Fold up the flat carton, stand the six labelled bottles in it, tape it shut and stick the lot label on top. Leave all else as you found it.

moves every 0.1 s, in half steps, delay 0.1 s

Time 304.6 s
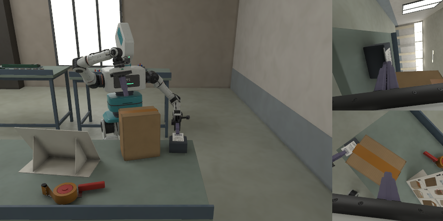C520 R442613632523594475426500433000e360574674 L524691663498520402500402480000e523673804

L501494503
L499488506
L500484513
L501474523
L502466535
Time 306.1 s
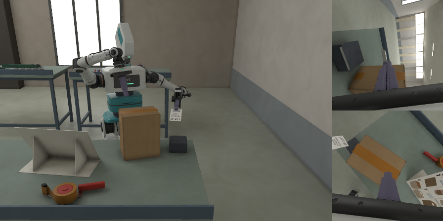C520 R442613632523594475426500433000e360574674 L520645666487522403498403478000e539654803

L476388463490528502500e530460437
L467388463488534501500e515488418
L448396462488542501500e501510393
L428410461490550502500
L407436458493554501500
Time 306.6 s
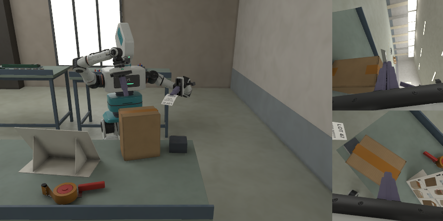C520 R442613632523594475426500433000e360574674 L507614655452514413494401488000e545647775

L392462456496556498500
L386488455499554497500
L387506457502552496500
L391518459504552497500
L397522460504552497500
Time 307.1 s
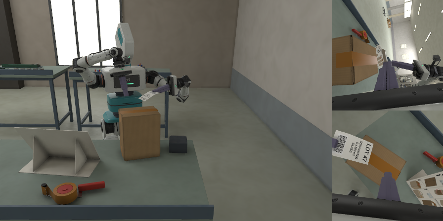C520 R442613632523594475426500433000e360574674 L480610644418515445487401493000e535645745

L419520469502542496500
L446514479502528496500
L476508490501512498500
L495504497
hold
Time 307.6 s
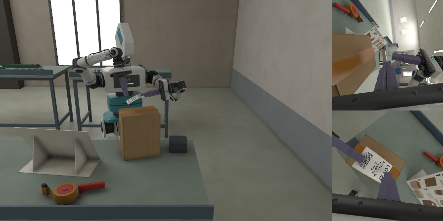C520 R442613632523594475426500433000e360574674 L463614639406517471483402495000e520636725

hold
hold
hold
hold
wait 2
L500518500
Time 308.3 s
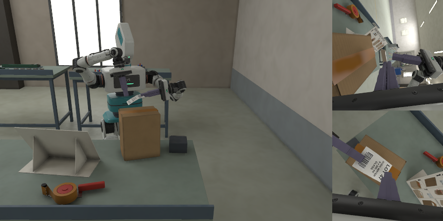C520 R442613632523594475426500433000e360574674 L464614639406517470483402495000e520637725

R502502501 L502534501
R507516504 L504550500
R515534506 L504558500500502500500
R523556507 L507550504
R528570510 L512534504
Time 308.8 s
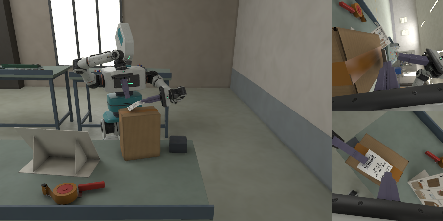C520 R445618632523594475426500433000e361575673 L464626639406517471483402495000e520642727

R526568511e506516489 L513528505
R516554508 L513526505
R509540505 L512520504
R504532502 L508514502
R502524501 L504506502
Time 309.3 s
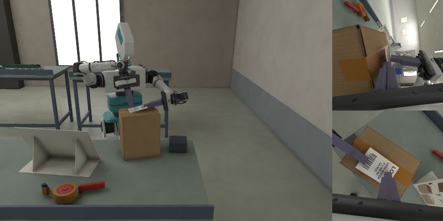C520 R449633634523594475426500433000e362580670 L468632640406517471483402495000e521646729

R502516501
R500508500 L500500500
hold
hold
L500498500500500500514
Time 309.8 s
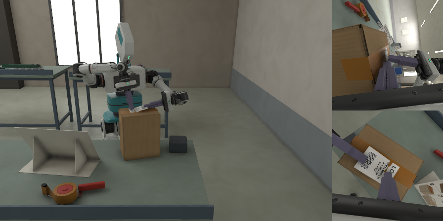C520 R450635635524594475426500433000e361581670 L468633640406517471483402495000e521646729

hold
L500496500
L503494499
L512494504
L526490507
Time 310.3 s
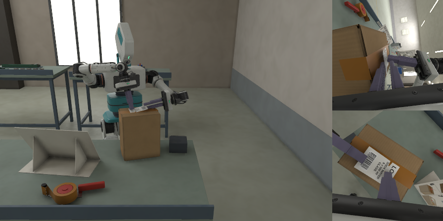C520 R450635635524594475426500433000e361581670 L468632640406518471483402495014e521646729

L545484512
L560480520
R508506502 L577472524
R518506505 L590464526e532458512
R533506510 L576470523e527460509
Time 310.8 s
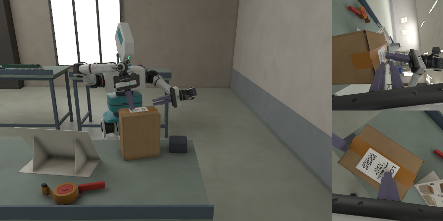C520 R451635635523594475426500433000e363581670 L487625646406517471483402495014e528639732

R543506513500500500500 L553480516
R547506513 L526490507
R547506513
R547506513
R545506514e538496509
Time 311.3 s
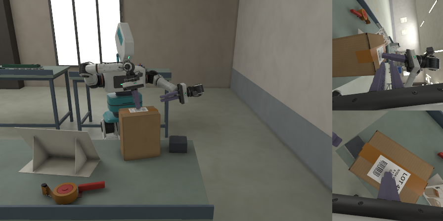C520 R460635638522594474426499433000e372581671 L494622648406517471483402495014e529635733

R543498513
R539486511
R523454503
R504426500
R497432501
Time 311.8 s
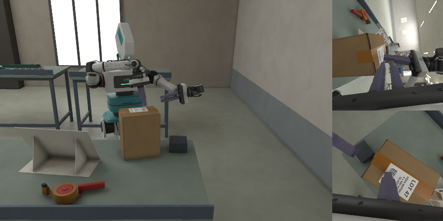C520 R469627641523594475426500433000e382578675 L494622648406517471483402495014e529635733

R500452500
R501476498
hold
hold
hold
R503478504500500500540 L528480512500500500540
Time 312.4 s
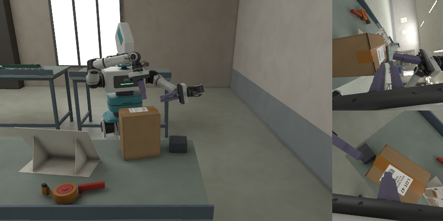C520 R469620641523594475426500433000e383576676 L494622648406517471483402495014e529635733

R505454507500500500540e516478522 L553462523500500500540
R508426511500500500540 L564452529500500500540
R510412512500500500540 L557458525500500500534
R508422511500500500540 L536474514
R505444507500500500537
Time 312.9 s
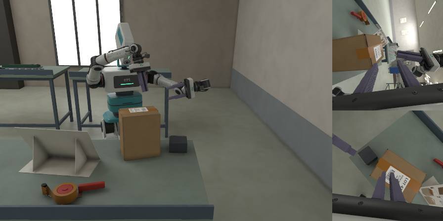C520 R471605642523594475426500433023e389571682 L506613653406517471483401495060e532625733

R504472502
hold
R500500500
hold
hold
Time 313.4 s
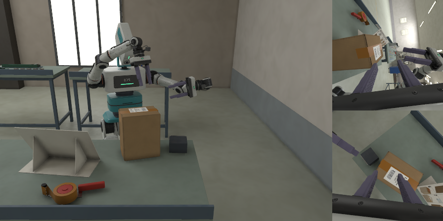C520 R471598644523594475426500433060e394569687 L508612653406517471483402495060e532624733

hold
hold
hold
hold
hold
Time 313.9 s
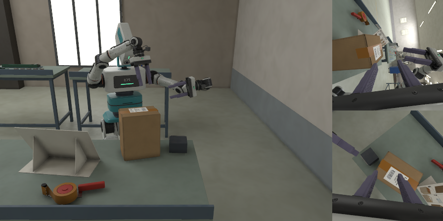C520 R471598644523594475426500433060e394569687 L508612653406517471483402495060e532624733

hold
hold
hold
hold
hold
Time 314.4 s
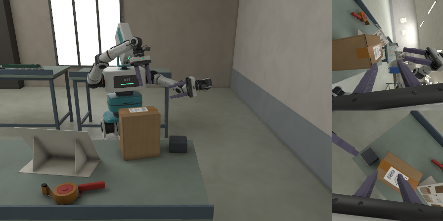C520 R471598644523594475426500433060e394569687 L508612653406517471483402495060e532624733

done
